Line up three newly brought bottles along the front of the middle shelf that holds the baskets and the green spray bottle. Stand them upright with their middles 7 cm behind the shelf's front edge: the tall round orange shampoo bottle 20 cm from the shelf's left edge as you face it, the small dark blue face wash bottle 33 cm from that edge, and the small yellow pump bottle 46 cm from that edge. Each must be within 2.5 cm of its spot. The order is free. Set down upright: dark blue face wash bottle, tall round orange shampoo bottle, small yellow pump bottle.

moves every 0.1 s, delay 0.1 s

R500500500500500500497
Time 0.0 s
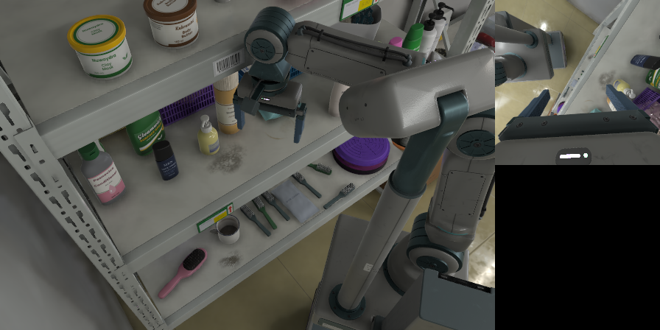C553 R506660388500600500406500533110e586620358

R500508497499501503500
R501520493497504508497
R502529490495507512497
R501531490495509515497
R497531492496511516497
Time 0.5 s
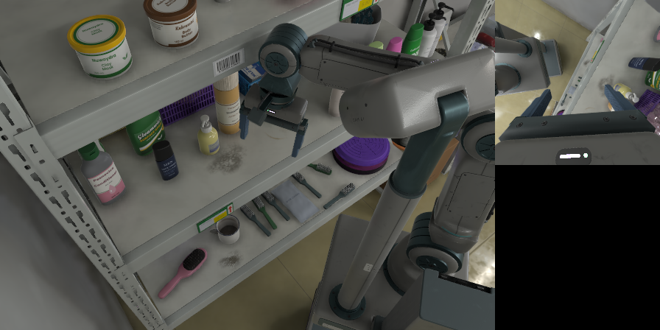C553 R506670384485599495410488541102e596619353

R496528494497512516497
R495525497498512516497
R495522499499512515497
R493520501500513515497
R492519503500513515497
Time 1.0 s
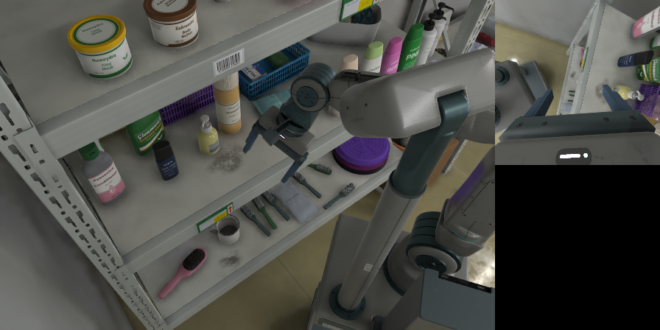C553 R504682383460592497425469558095e605619348

R491517505501513515497
R491516507502513515497
R490514508502513515497
R489513510502513515497
R488512512502513515497
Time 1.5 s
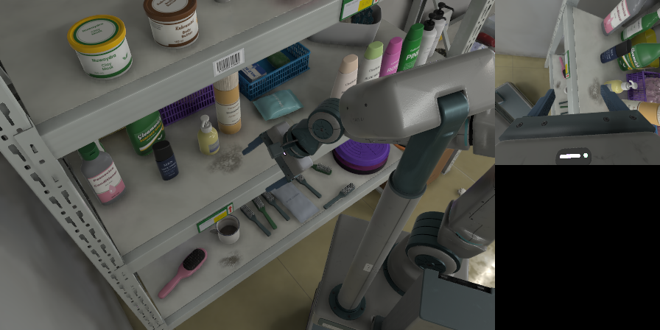C553 R498691387437576512454450573087e612620344

R487512513501513515497
R486510514500513515497
R485509516499514515497
R485508517498514514497
R486508517496514513497
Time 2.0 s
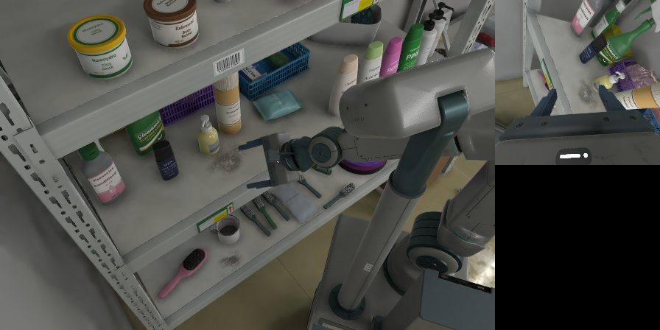C553 R492696393425560527483443580080e608619347

R486507517495514512500
R487506517494515512500
R487505517494515511500
R488505516493515511500
R489505516492516510500
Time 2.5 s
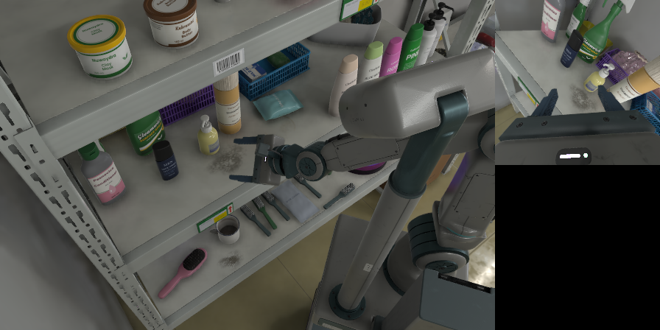C553 R484700403423547544520453586078e596619354

R489505515491516509500
R490505515491516508500
R491505515491515508500
R492505514491515507500
R492505514491516507500
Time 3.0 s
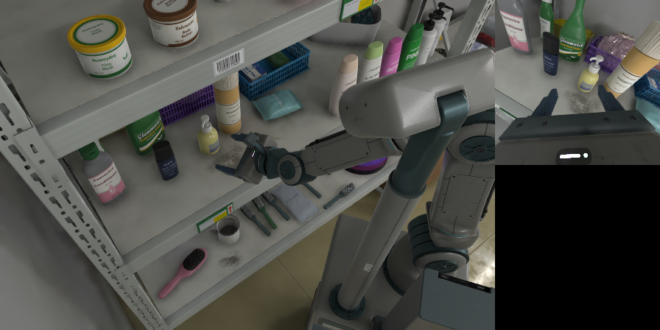C553 R479702411431544557549471582078e584620355

R492505513490516506500
R492505512490516506500
R493505512490516506500
R494506511490516505500
R495505511490515504500
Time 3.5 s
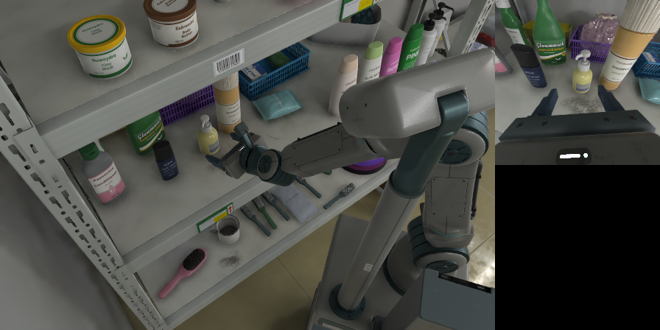C553 R475705417444549567573491568078e574623356

R495504509491513504500
R497503506494509503500
hold
hold
hold
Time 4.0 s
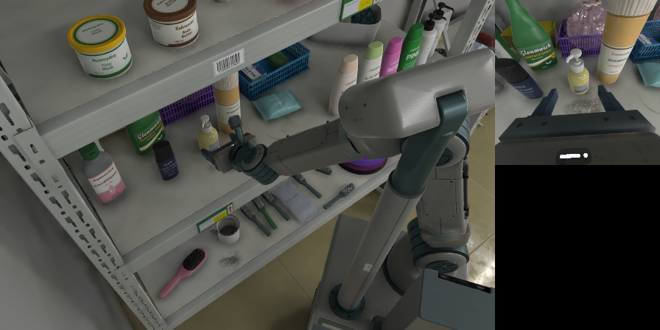C553 R474707420451553569582500558078e570624356

hold
R495506510500500500497
R489512521
R483519528500500500497
R481520528
R484518524500499500497
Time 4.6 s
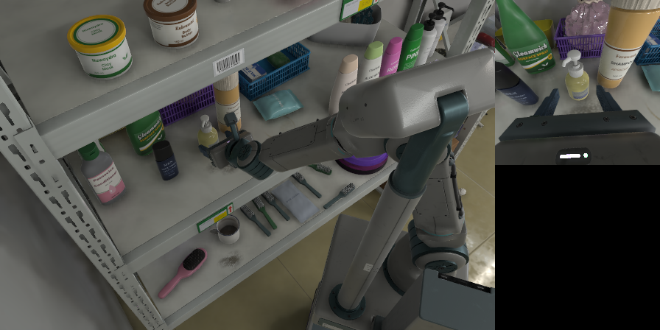C553 R469712428451553569581500558072e560628360

R486515521
R490511516500500500497
R493508510
R496503505
hold
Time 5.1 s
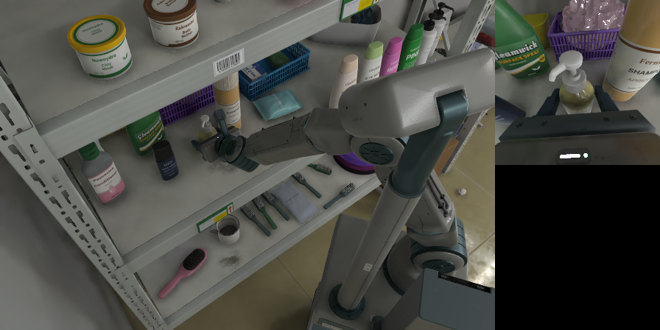C553 R463719436451553569581500558066e553633364

hold
R501500500501500500497
hold
R500500500500500500497
hold
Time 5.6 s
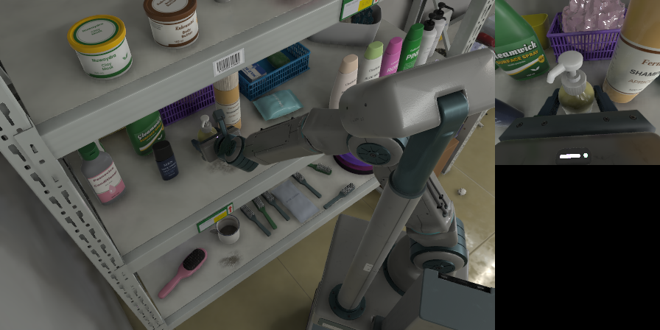C553 R463719437451553569581499558060e553633364

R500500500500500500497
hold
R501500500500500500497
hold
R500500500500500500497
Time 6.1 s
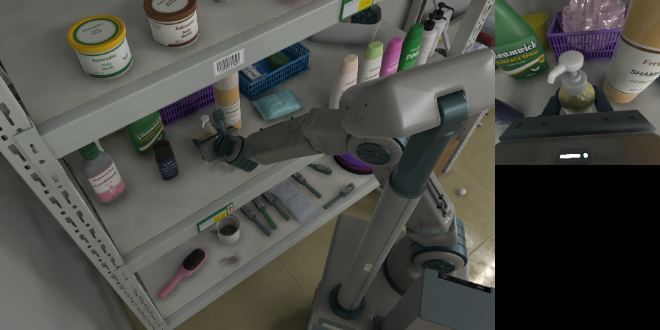C553 R463719437451553569581500558054e553633364

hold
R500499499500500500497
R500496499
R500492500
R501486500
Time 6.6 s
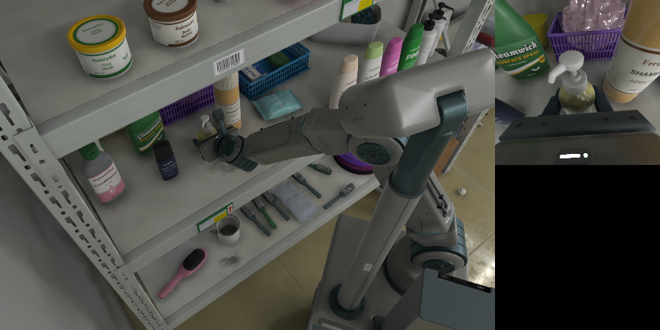C553 R463718437451553569581499558053e553633364

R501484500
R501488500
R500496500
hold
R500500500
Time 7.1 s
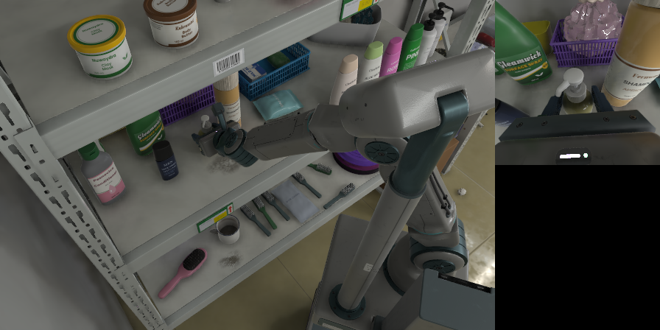C553 R463713437451553569581499558054e555631363

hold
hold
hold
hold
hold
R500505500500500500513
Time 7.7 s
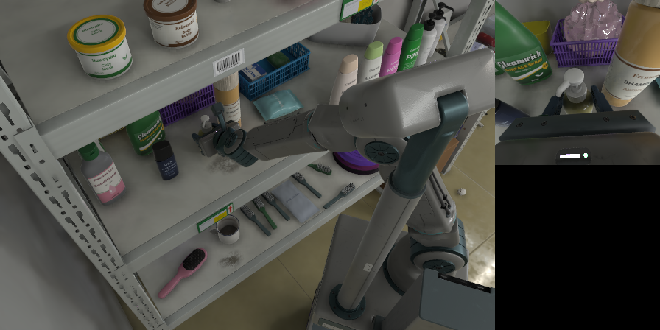C553 R463713437451553569581500558052e555631363

R500509500
R499515501
R499514501
R500509500
hold
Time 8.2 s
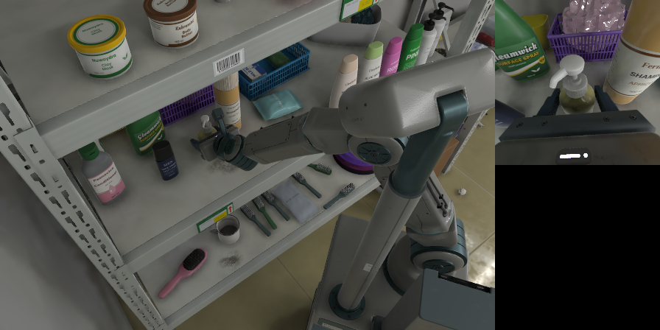C553 R462719437451553569581499558065e553633364

hold
R500500500500500500497
hold
R500500500500500500497
hold
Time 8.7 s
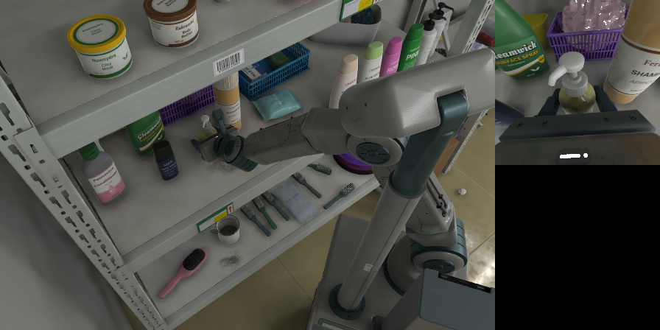C553 R462719437451553569581499558059e552633364

R500499499500500500497
hold
R500500500500500501497
hold
R501500500500500500497
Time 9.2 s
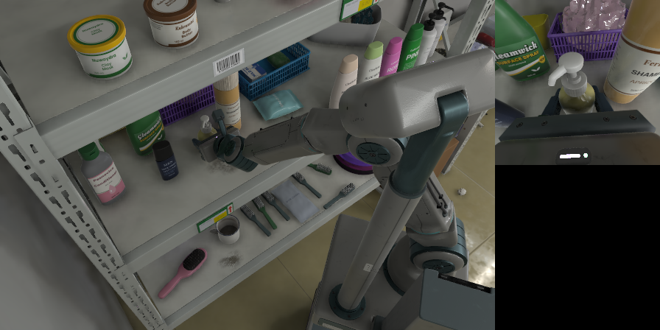C553 R462719437451553569581500558053e553633364

hold
R500499500500500500497
R500496500
R500492500
R501486500
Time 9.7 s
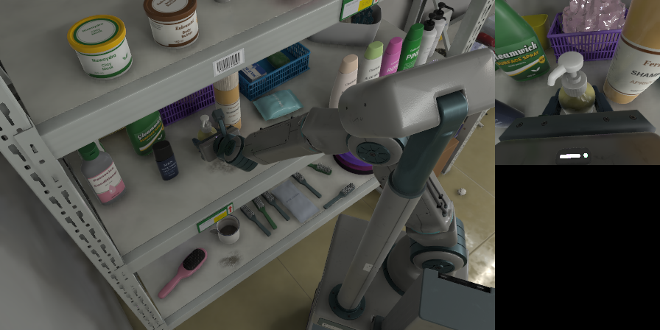C553 R462717437451553569581500558053e553633364

R501484500
R500488500
R500495500
hold
hold
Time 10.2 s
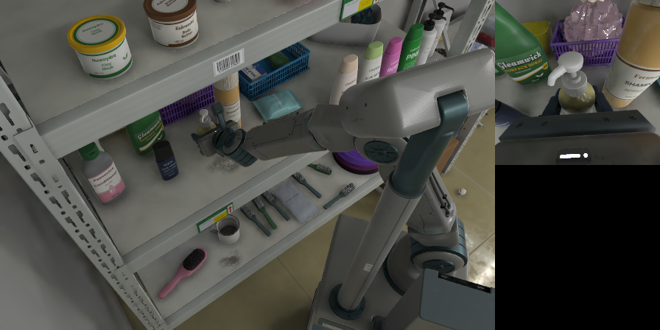C553 R462713437451553569581500558053e555631364

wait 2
R513498492500503500500
R526496484500506500500
R542495482500509500500
R552497487500511500500
R556500495500510500500
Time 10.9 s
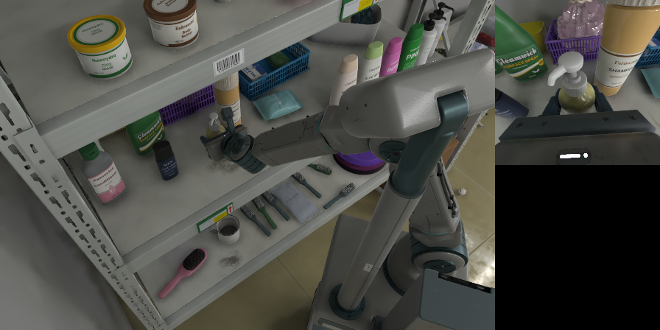C553 R474712432457553573586500550053e565626360

R555500499500508500500
R549502503499505499500
R542504504499504499500
R532510504
R522514503
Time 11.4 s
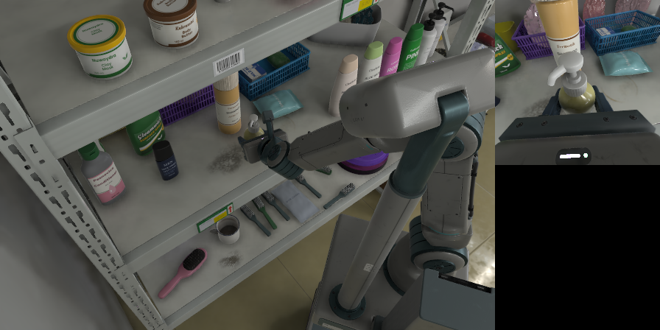C553 R499713432465553577591500541053e578622359

R512515502500501500500
R506512501
R502507500
hold
hold
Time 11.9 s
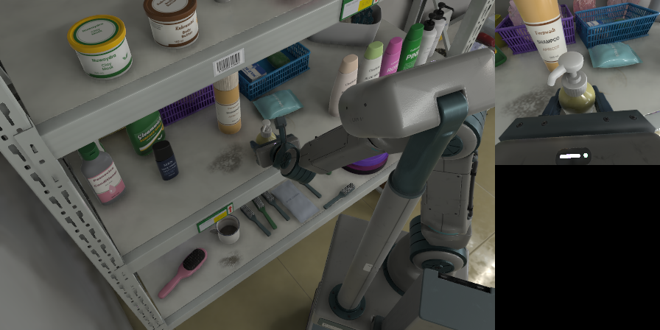C553 R504719433466553578592500540053e576622360

R500501500500500500530
hold
hold
hold
R501499498
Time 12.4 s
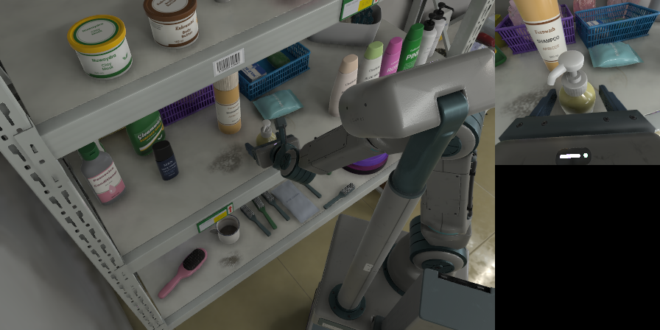C553 R503719433466553578592500540083e576623360

R505496488
R510493477
R513490470
R512490469500500500497
R501491469
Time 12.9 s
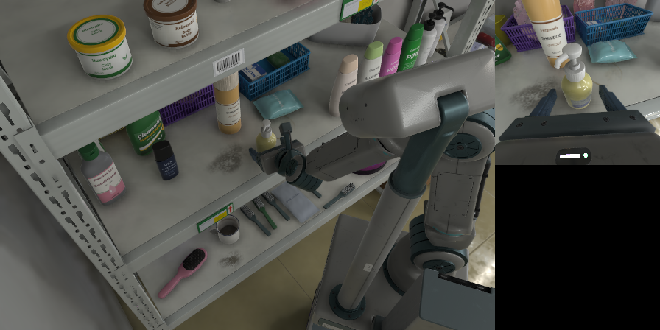C553 R508716423466553578592500540080e585620356

R488491469500500500497
R472492470500499500500
R462492471500498500497
R454492475500497500500
R450491481500496500497e471507494
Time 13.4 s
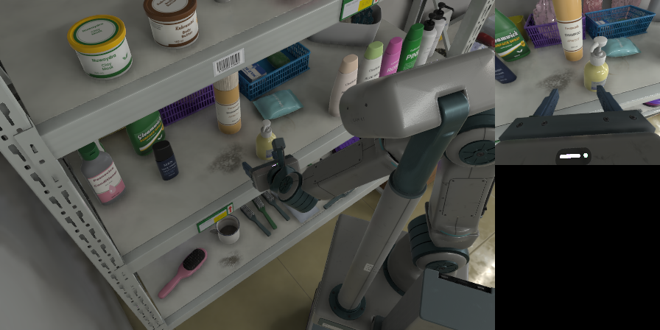C553 R499712409465553577591500541074e583621354

R447491487500495500500
R446491489500494500500
R447491492500494500500
R447491493500493500500
R447491493500493501500
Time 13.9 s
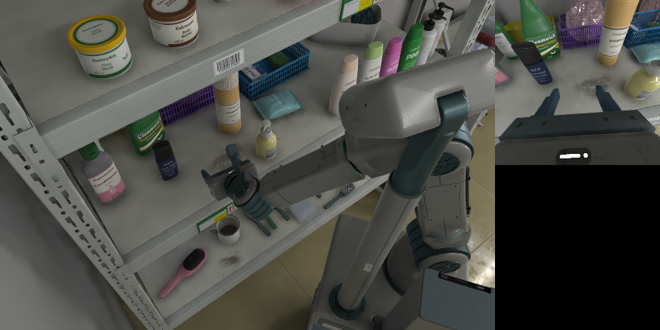C553 R469707402458553574587500550071e564626353

R450491495500493501500
R459493497500494500500
R471494498500495500500
R485496498
hold
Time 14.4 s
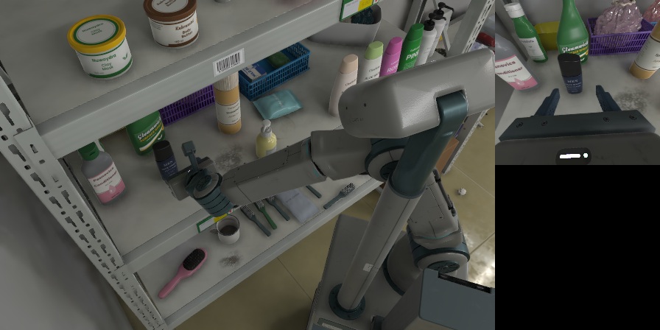C553 R448704399451553569581500558071e554631354

hold
hold
hold
R493506508500500500497
R486512517
R481518524500500500497
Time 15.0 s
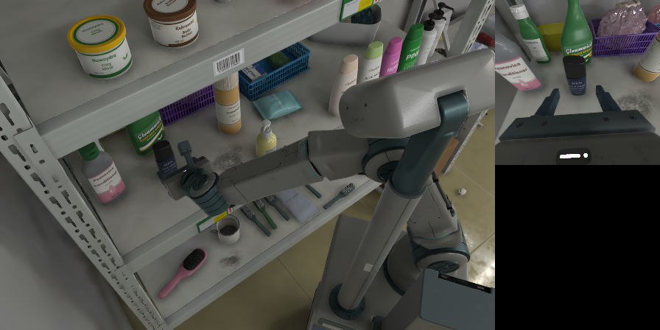C553 R446705401451553569581500558068e551633355

R481519525e477515505
R484517523500500501497
R486514519
R490511515500500500497
R493508510
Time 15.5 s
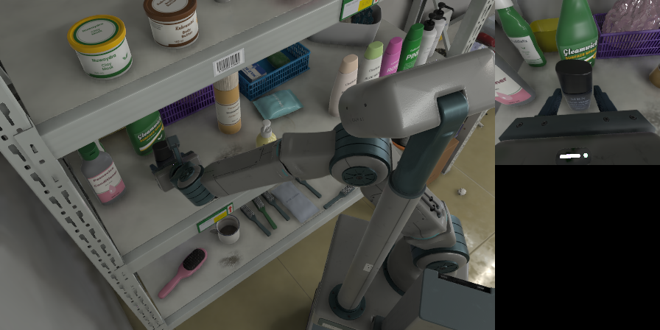C553 R438714412451553569581500558059e542640358

hold
R499501502
hold
R501500500500500500497
hold
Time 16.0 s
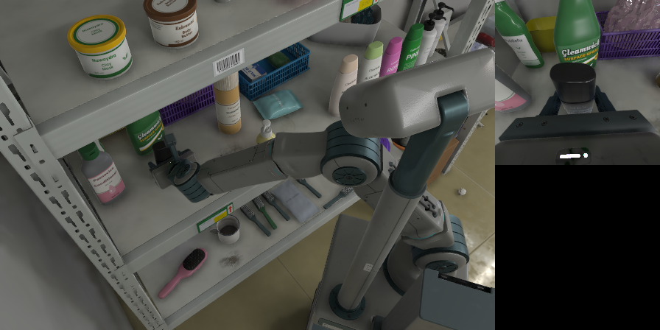C553 R436715414451553569581500558056e540641359

R501500499500500500497
R500500500
R500500500500500500497
hold
R500499500500500500497
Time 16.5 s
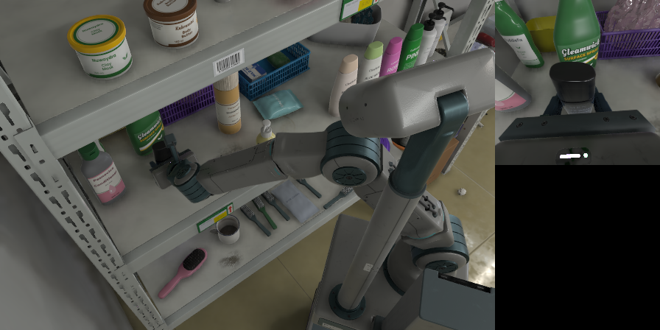C553 R436715414451553569581500558050e540641359

hold
R500499500500500500497
R501499500
R501499500500500500497
R501496500
R500492500
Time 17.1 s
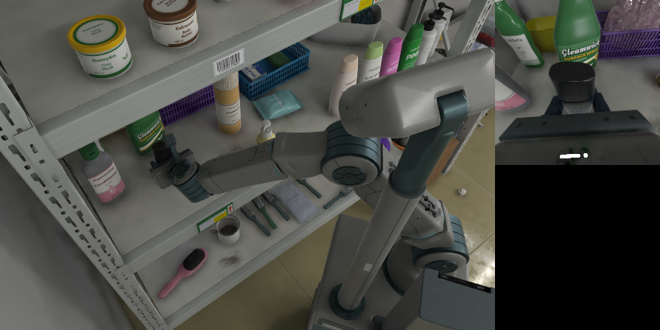C553 R436715414451553569581500558047e541640359

R500487500
R501485500
R501488500
hold
hold
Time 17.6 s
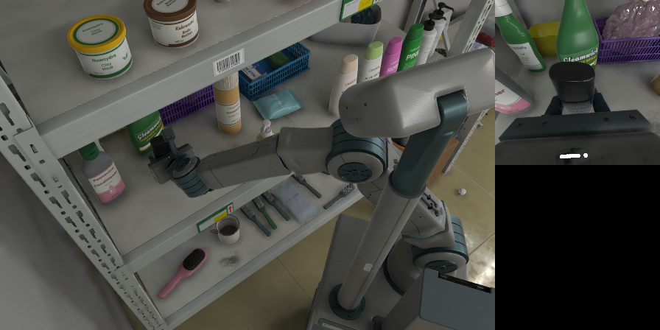C553 R436710414451553569581500558047e543639360

hold
R514498500
R529497499501501500500
R544496497500500501500
R550497496
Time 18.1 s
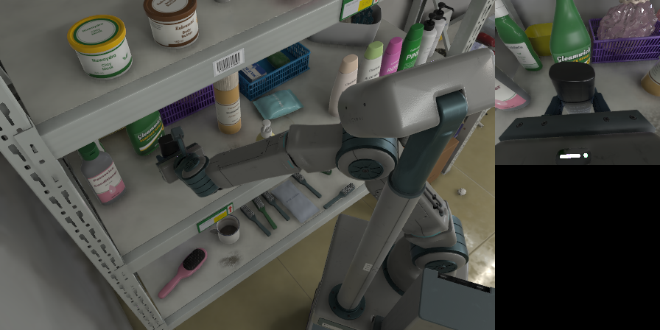C553 R446709414451553569581500558047e550634358

R553499498
R551500499
R545502500
R538505501
R529510502
